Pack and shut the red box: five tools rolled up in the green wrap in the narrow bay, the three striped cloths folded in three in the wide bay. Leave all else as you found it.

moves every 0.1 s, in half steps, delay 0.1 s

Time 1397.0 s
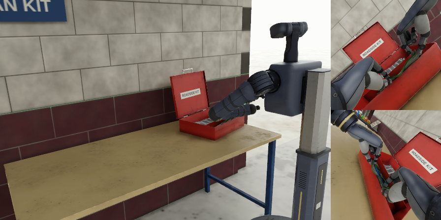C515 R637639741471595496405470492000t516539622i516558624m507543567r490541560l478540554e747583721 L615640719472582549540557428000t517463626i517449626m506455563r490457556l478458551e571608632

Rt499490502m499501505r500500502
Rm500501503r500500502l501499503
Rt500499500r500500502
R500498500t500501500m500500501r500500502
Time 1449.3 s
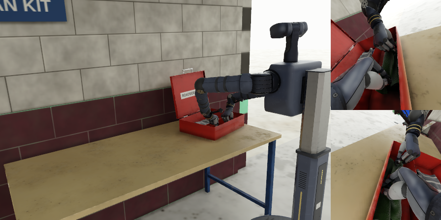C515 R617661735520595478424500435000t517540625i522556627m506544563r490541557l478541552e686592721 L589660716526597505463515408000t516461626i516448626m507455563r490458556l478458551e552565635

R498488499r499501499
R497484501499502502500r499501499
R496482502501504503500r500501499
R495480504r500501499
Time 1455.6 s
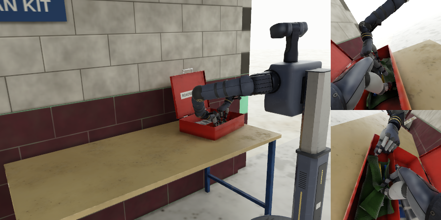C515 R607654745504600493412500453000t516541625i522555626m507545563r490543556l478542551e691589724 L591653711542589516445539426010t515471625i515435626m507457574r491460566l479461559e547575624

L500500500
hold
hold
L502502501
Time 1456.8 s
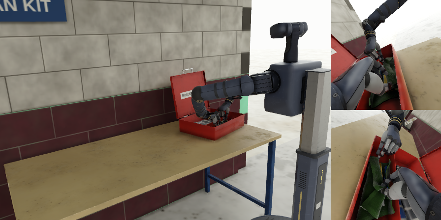C515 R608652744504600493412500452000t515541625i522555626m507545563r490543556l478542551e694589725 L590652713538590522452540422012t515472625i515434626m507457574r491460566l479461560e545575621

R515484483498498499500 L488492512508472507500
R515486483498498499500 L491492515509472505500
R515486483497496501500 L492496518509474505500
R516488484 L495500520508474507500
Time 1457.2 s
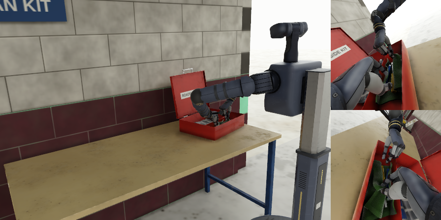C515 R611648740505600492413500451000t515541625i522555626m507545563r490543556l478542551e699588727 L587650716528590534467543416012t515473625i515434626m507457574r491460566l479461560e544579615

R516490484 L496502523507476509500
R516490484 L497502524507476509500
R519490483500498500500 L497502524507478509500
R516492484 L497502521506480506500
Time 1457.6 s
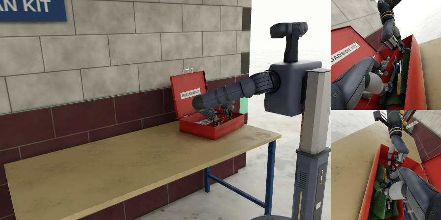C515 R615646737504600491413499450000t515541625i522555626m507545563r490543556l478542551e704588727 L586650722515589543481545413012t515473625i515434626m507457574r491460566l479461560e546587612

R514492488 L498502520504482505500
R511494490 L498502515504486505500
R507496492498498499500 L498500511502490504500
Re501492503 L500500504501494503500
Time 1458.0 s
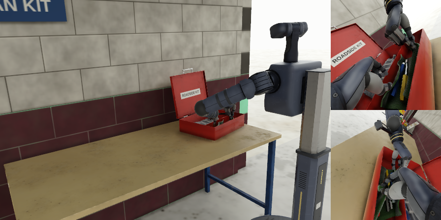C515 R618645734504600491414499449000t515541625i522555626m507545563r490543556l478542551e709588728 L585651726506588547490548413012t515473625i515434626m507457574r491460566l479461560e549594612

hold
hold
hold
hold
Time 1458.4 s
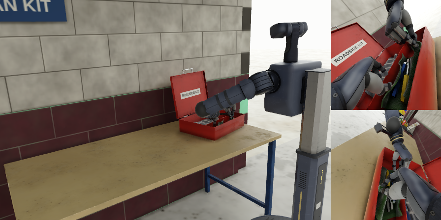C515 R618644733505599491414499449000t515541625i522555626m507545563r490543556l478542551e709586728 L584651727504588548492548412012t515473625i515434626m507457574r491460566l479461560e550595613

hold
hold
hold
hold
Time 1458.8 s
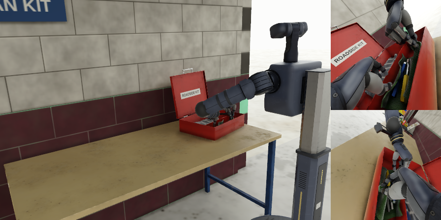C515 R618644733505599491414499449000t515541625i522555626m507545563r490543556l478542551e709587728 L584651726504588548492548412012t515473625i515434626m507457574r491460566l479461560e550595613

hold
hold
L500500500
L500506500
L499510502
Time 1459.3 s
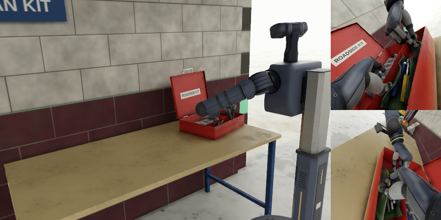C515 R618644733505599491414499449000t515541625i522555626m507545563r490543556l478542551e709587728 L584651727504588548492548412012t515473625i515434626m507457574r491460566l479461560e550595613

L499510502500502500500
L498508503
L496510502
L497510501
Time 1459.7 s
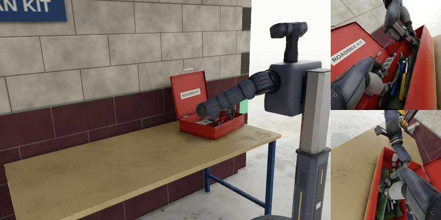C515 R618644733505599491414499449000t515541625i522555626m507545563r490543556l478542551e709587728 L584654727504588547491548412012t515473625i515434626m507457574r491460566l479461560e551597613

L497510501500502500500
L497510501
L499512502
L502512501
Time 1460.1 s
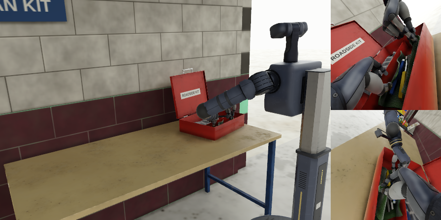C515 R618644733505599491414499449000t515541625i522555626m507545563r490543556l478542551e709587728 L583656727505588547491548413012t515473625i515434626m507457574r491460566l479461560e551598613

L500510500
L500510500
L500510500
L500510500
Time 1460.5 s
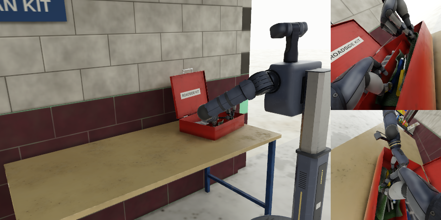C515 R618644733505599491414499449000t515541625i522555626m507545563r490543556l478542551e709587728 L583659728505588547491548413012t515473625i515434626m507457574r491460566l479461560e553600613

L500510500t500499500i500501500
L501506505
L502502508
L503500511t500499500i500501500
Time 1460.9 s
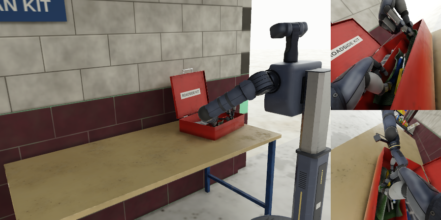C515 R618644733505599491414499449000t515541625i522555626m507545563r490543556l478542551e709587728 L583660729505588547491548413011t515472625i515434626m507457574r491460566l479461560e554601614

L503500511
L503500511
L504498509
L504498509
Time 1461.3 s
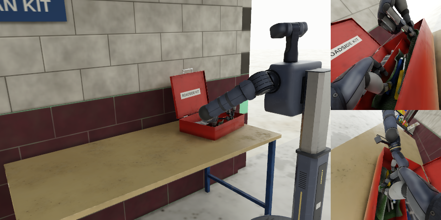C515 R618644733505599491414499449000t515541625i522555626m507545563r490543556l478542551e709587728 L584661731505588547491548413010t515471625i515435626m507457574r491460566l479461560e555601616

L503498511
L503498511
L503498507
hold
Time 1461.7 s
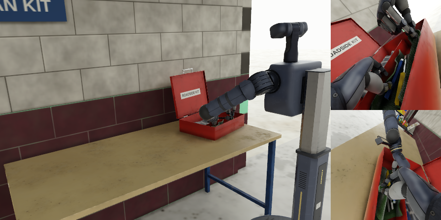C515 R618644733505599491414499449000t515541625i522555626m507545563r490543556l478542551e709587728 L584660733505588547491548413010t515471625i515435626m507457574r491460566l479461560e556601618

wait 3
Lt500494500i500506500
hold
Lt500494500i500506500
Lt500494500i501506500
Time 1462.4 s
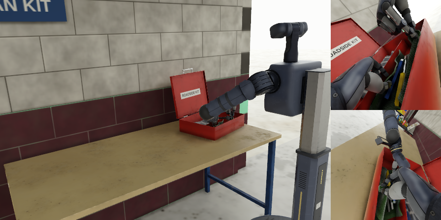C515 R618644733505599491414499449000t515541625i522555626m507545563r490543556l478542551e709587728 L585660733505588547491548413004t515467625i515439626m507457574r491460566l479461560e556601618

Lt500495500i501506500
Lt500495500i501506500
Lt500494500i501506499
Lt500492499i501507498
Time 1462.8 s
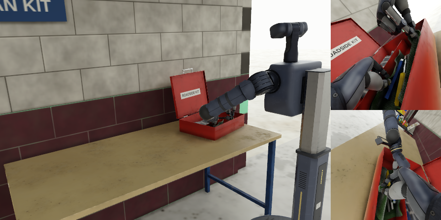C515 R618644733505599491414499449000t515541625i522555626m507545563r490543556l478542551e709587728 L585660733505588547491548413000t515462625i516445626m507457574r491460566l479461560e556601618

Lt500491499i501508498
Lt500492497i501509497
Lt501485494i502516494m500500497r499500498l500499498
Lt502477491i504524490r500500497l501500497
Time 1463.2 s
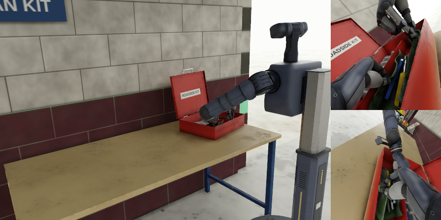C515 R618644733505599491414499449000t515541625i522555626m507545563r490543556l478542551e709587728 L585660733505588547491548413000t515460626i516445627m507457574r491460566l479461560e556601618

Lm500500497r500500497l501499497
Lm500500497r500500497l501499497
Lm500500497r500500497
Lm500500497r500500497l500500498
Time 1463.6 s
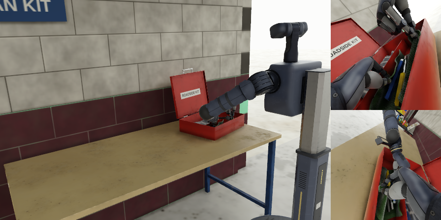C515 R618644733505599491414499449000t515541625i522555626m507545563r490543556l478542551e709587728 L585660733505588547491548413000t516460626i518446626m507457569r490460562l479460555e556601618

Lm500500497r500500497l500500498
Lm500500497l500500498
Lm500500497r500499498l500499498
Ll500499498
Lm500499498r499499498
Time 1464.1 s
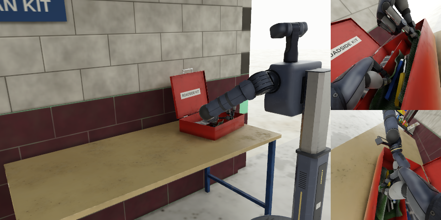C515 R618644733505599491414499449000t515541625i522555626m507545563r490543556l478542551e709587728 L585660733505588547491548413000t516460626i518446626m507457564r491459558l479459552e556601618

Lr499499499l500499499
L504496498m500499499
L505492496r500498499
L505490496
L506492494
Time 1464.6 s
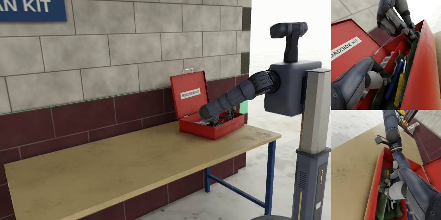C515 R618644733505599491414499449000t515541625i522555626m507545563r490543556l478542551e709587728 L585659733505588547491548413000t516460626i518446626m507455563r490457556l478458551e556601618

L506492494
L506490494
L506490494
L506490494
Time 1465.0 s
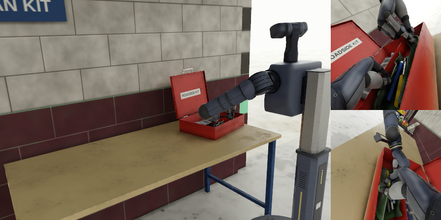C515 R618644733505599491414499449000t515541625i522555626m507545563r490543556l478542551e709587728 L586657732504588547491548413000t516460626i518446626m507455563r490457556l478458551e555600617

L508490495
L506490494500502500500
L506492494497502501500
L506492494496502500500e490476508
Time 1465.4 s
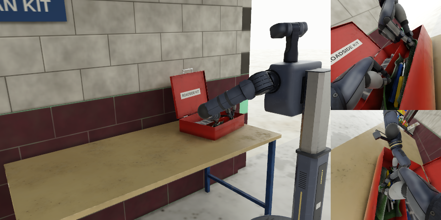C515 R618644733505599491414499449000t515541625i522555626m507545563r490543556l478542551e709587728 L588656731505588547490547413000t516460626i518446626m507455563r490457556l478458551e554599617

L506492494e490476508
L506490494497502501500e491480504
L507490492495502501500
L506490494
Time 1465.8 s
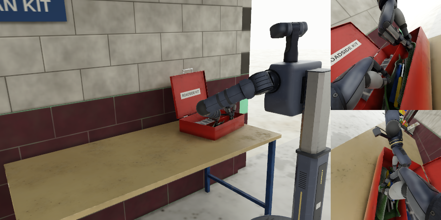C515 R618644733505599491414499449000t515541625i522555626m507545563r490543556l478542551e709586728 L589654729505589545489545411000t516460626i518446626m507455563r490457556l478458551e552595618

L506492494496502500500
L507492492496502500500
L505490491
L504492493497500501500
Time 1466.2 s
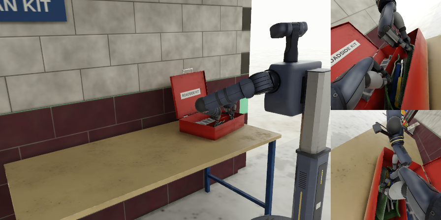C515 R618644733505599491414499449000t515541625i522555626m507545563r490543556l478542551e709586728 L590652728505591542488542410000t516460626i518446626m507455563r490457556l478458551e550591619

L503494495497502501500
hold
hold
hold
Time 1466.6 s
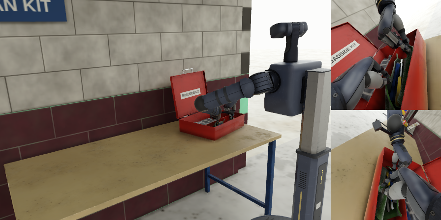C515 R618644733505599491414499449000t515541625i522555626m507545563r490543556l478542551e709586728 L590652727506591541487541410000t516460626i518446626m507455563r490457556l478458551e549589619

hold
hold
L501498498
hold
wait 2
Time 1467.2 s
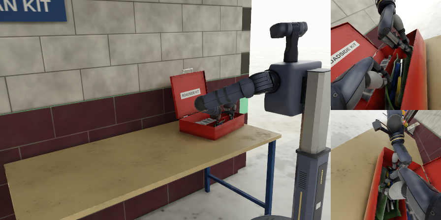C515 R618644733505599491414499449000t515541625i522555626m507545563r490543556l478542551e709586728 L591652727506591541487541410000t516460626i518446626m507455563r490457556l478458551e549589619

L501496498
L502494497497500501500
L503492495497502501500
L504490493496504500500
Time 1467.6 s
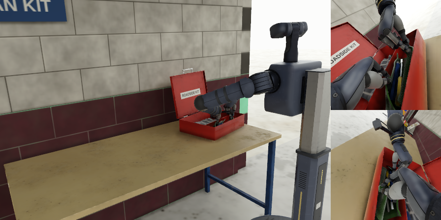C515 R618644733505599491414499449000t515541625i522555626m507545563r490543556l478542551e709586728 L591651727505592540487540409000t516460626i518446626m507455563r490457556l478458551e549588620

L505490491
L504490493496502502500
L502490492495502501500
L504490493496504500500
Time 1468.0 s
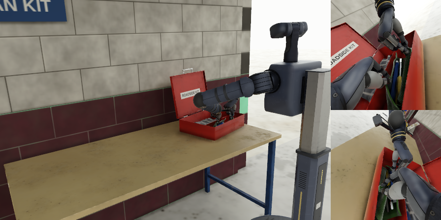C515 R618644733505599491414499449000t515541625i522555626m507545563r490543556l478542551e709586728 L591649725505593537485537408000t516460626i518446626m507455563r490457556l478458551e548584621

L504492493497504501500
L503492495497502501500
L503494495
L502494497497502501500
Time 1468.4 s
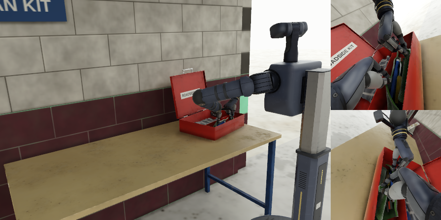C515 R618644733505599491414499449000t515541625i522555626m507545563r490543556l478542551e709586728 L592648724506594534483535408000t516460626i518446626m507455563r490457556l478458551e547580622

hold
hold
hold
hold
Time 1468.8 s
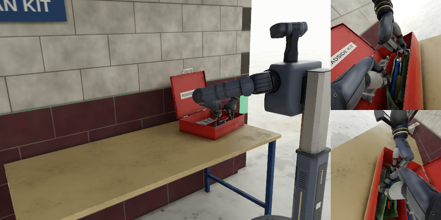C515 R618644733505599491414499449000t515541625i522555626m507545563r490543556l478542551e709586728 L592647724506594533482534408000t516460626i518446626m507455563r490457556l478458551e547578622

hold
hold
hold
L501498498
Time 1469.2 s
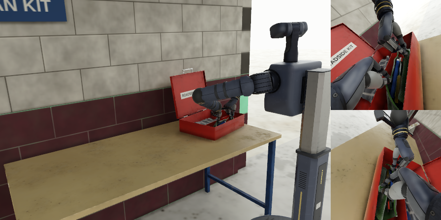C515 R618644733505599491414499449000t515541625i522555626m507545563r490543556l478542551e709586728 L592647724506594533482534408000t516460626i518446626m507455563r490457556l478458551e547578622

L502498497
L503496495503502499500
L504496493
L505496491503502499500
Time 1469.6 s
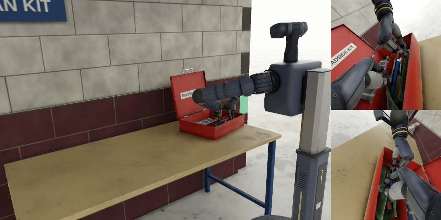C515 R618644733505599491414499449000t515541625i522555626m507545563r490543556l478542551e709586728 L592647723507594534482535408000t516460626i518446626m507455563r490457556l478458551e547578621

L506494494503504499500
L506494494
L504494493500502500500
L504494493500502500500
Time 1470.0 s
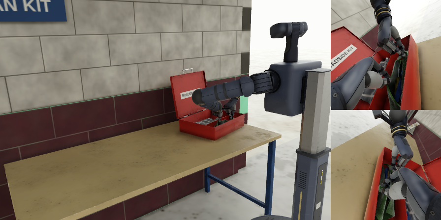C515 R618644733505599491414499449000t515541625i522555626m507545563r490543556l478542551e709586728 L594646722508593535480536409000t516460626i518446626m507455563r490457556l478458551e546579620

L503496495502504501500
L503496495
hold
L502496497501500498500
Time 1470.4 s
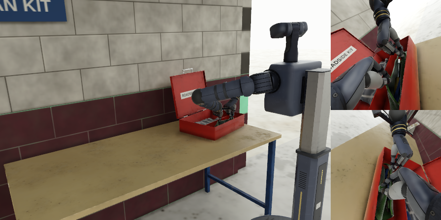C515 R618644733505599491414499449000t515541625i522555626m507545563r490543556l478542551e709586728 L594645721508593536478537410000t516459626i518446626m507455563r490457556l478458551e546579619

L501498498
hold
hold
hold
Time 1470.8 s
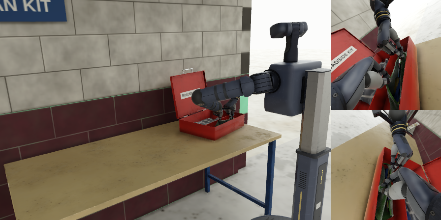C515 R618644733505599491414499449000t515541625i522555626m507545563r490543556l478542551e709586728 L594645721509593536478537410000t516459626i518446626m507455563r490457556l478458551e546579619

L501498498
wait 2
L501500498498502499500
L501502498497504498500
L504504498495508497500
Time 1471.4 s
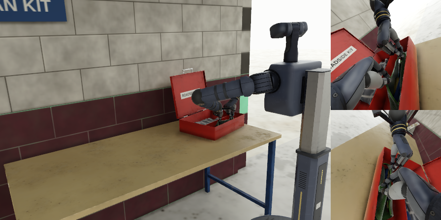C515 R618644733505599491414499449000t515541625i522555626m507545563r490543556l478542551e709586728 L594645721509593536478537410000t516459626i518446626m507455563r490457556l478458551e546578619

L505508496493510496500
L504508498493510496500
L504508498491510495500
L505510499491510495500
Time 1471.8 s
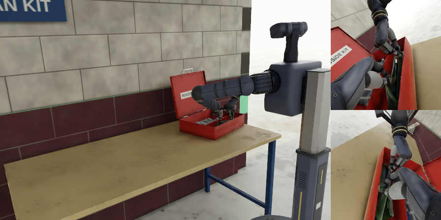C515 R618644733505599491414499449000t515541625i522555626m507545563r490543556l478542551e709586728 L595647721514594531473533410000t516459626i518446626m507455563r490457556l478458551e546574622

L503510499491510495500
L503510499493510496500
L503508499493508496500
L503510499493508496500
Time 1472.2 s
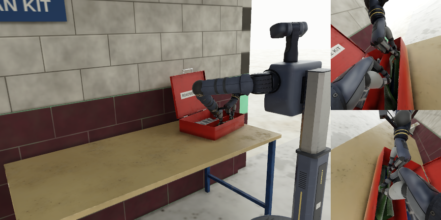C515 R618644733505599491414499449000t515541625i522555626m507545563r490543556l478542551e709586728 L596649720520595524467529410000t516459626i518446626m507455563r490457556l478458551e548567628

L503510499493508496500
L500510500492506498500
L502510501492506498500
L502508501495508497500
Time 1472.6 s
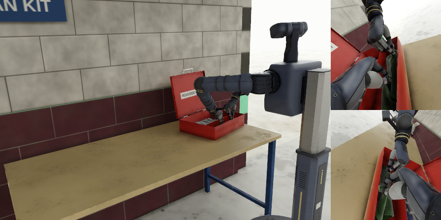C515 R618644733505599491414499449000t515541625i522555626m507545563r490543556l478542551e709586728 L597652720523596517463525410000t516459626i518446626m507455563r490457556l478458551e551563634

L501510498495508497500
L500508500495504497500
L500504500497504498500
L503502499
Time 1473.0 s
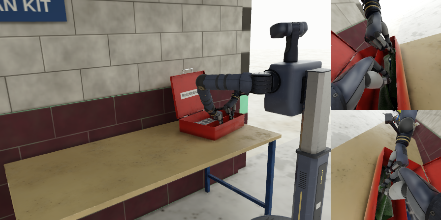C515 R618644733505599491414499449000t515541625i522555626m507545563r490543556l478542551e709586728 L597654720526596512460522411000t516459626i518446626m507455563r490457556l478458551e554561638

hold
hold
hold
L500500500
hold
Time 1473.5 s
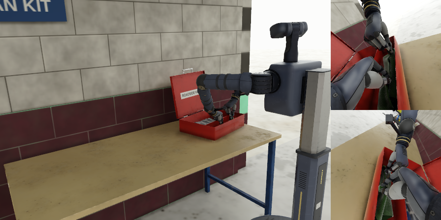C515 R618644733505599491414499449000t515541625i522555626m507545563r490543556l478542551e709586728 L597654720527596511459522412000t516459626i518446626m507455563r490457556l478458551e555560639

L501502498498502499500
L501504498
L501506498497502498500
L504508498495502497500
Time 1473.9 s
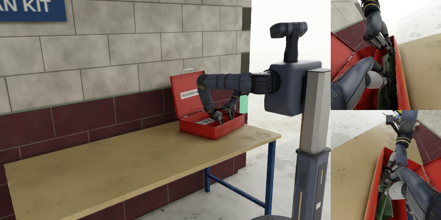C515 R618644733505599491414499449000t515541625i522555626m507545563r490543556l478542551e709586728 L597655720528596510458522412000t516459626i518446626m507455563r490457556l478458551e555560640

L504506498497502498500
L505504496497502498500
L504506493498502499500
L503504495499502497500
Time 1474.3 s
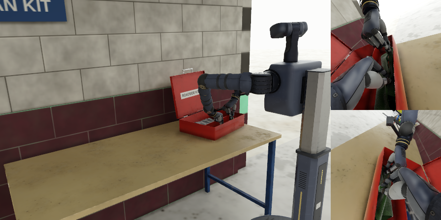C515 R618644733505599491414499449000t515541625i522555626m507545563r490543556l478542551e709586728 L598656719529595507457520412000t516459626i518446627m507455563r490457556l478458551e557560642

L506504494499502497500
L506504494
L506504494
L505502496498502499500
